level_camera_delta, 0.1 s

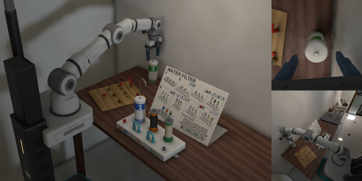R 106 1189 2275, 0 100 -1, 69 1 72, 80. Base. Camera 1375, 0 54 84, 100 0 0

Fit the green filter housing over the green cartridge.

R501513498500507500500 B500500500
